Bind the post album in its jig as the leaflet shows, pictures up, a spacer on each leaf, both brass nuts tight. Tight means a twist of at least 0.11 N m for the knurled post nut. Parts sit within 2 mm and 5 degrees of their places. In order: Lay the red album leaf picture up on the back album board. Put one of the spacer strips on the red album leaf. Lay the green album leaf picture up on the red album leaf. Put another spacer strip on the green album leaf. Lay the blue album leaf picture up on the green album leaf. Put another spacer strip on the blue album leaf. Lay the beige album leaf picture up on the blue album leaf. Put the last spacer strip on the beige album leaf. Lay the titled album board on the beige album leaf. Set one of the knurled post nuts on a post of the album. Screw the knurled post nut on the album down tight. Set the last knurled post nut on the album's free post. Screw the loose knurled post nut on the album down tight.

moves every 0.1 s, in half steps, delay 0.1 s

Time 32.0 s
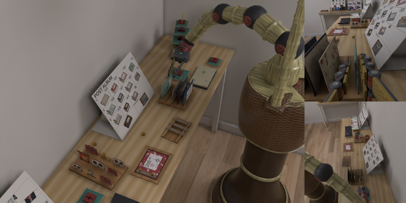C542 R525834677461525412409500541018e593737682

R494520481
R498508488
hold
hold
R502496499500500500482
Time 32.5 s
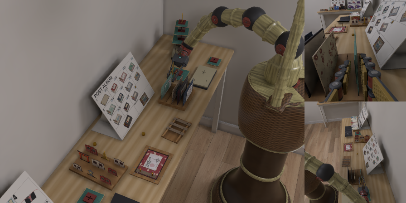C542 R524838674461526412409500541018e591740681

hold
hold
hold
R502496496
hold
hold
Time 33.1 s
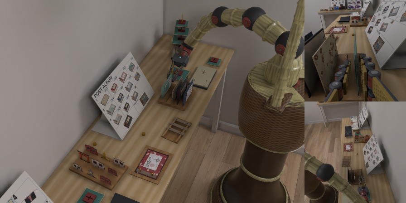C542 R524838674461526412409500541017e591740681

hold
hold
hold
hold
hold
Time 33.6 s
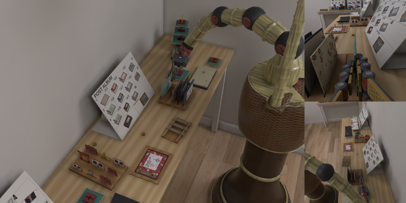C542 R523838674461526412409500541004e591740681

R502478496
R502458496
R502434499
R502420499
R501400497
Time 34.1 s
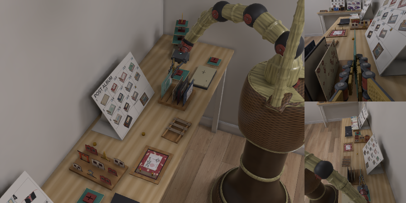C542 R524829674460526412409500541004e591732681

R499390489499500498500
R494394465496500489500
R487414432491500475500
R481452402487502466500
R479486386486504460500
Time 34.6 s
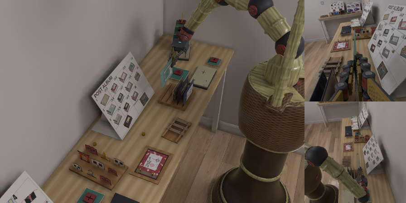C542 R522805665462527412410512542004e590706676

R479510378485504458500
R478516381485504458500
R480518380488506459500
R482518379488506459500
R483518381490506458500
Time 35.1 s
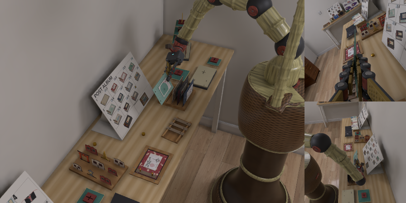C542 R516809633469529410424549542004e579699662

R479518383489506456500
R479518383490508458500
R481520382490508458500
R482518384490508458500
R482520384491508457500
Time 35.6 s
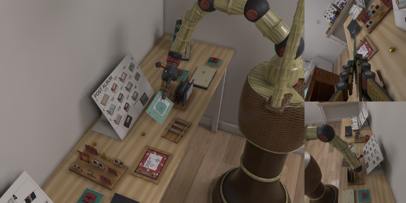C542 R510815602476531408452578540004e567698646

R481518382491508457500
R481518382491508457500
R479518383492508458500
R480520385492508458500
R480524385493508460500
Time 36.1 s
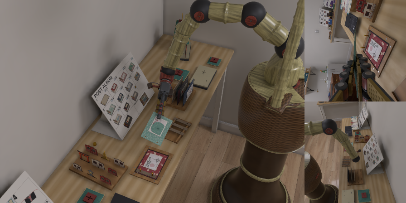C542 R504821571483533407488593535004e557701626

R482530388495508464500
R484540403496506472500
R487548425497504483500
R491546448
R495536466
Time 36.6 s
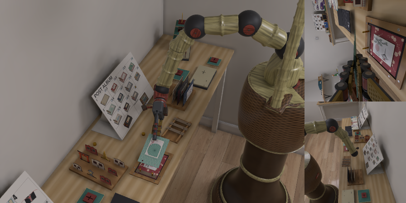C542 R499831546488533406514594531004e550710607

R498520485
R502506496
hold
R503496501500500500500
R502498499
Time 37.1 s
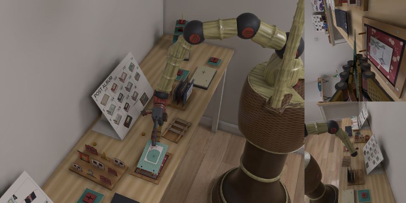C542 R498835543487533407514594531004e548716604

R496504500
R491508500498502501500
R494510501
R500506500
R501502502
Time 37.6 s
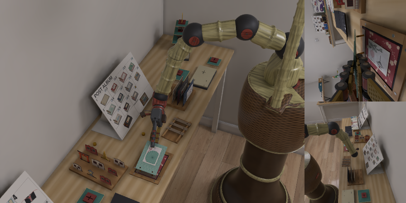C542 R497838543486532406514594530004e548719604

R503502501
R504502500
hold
R503500498
R502500499
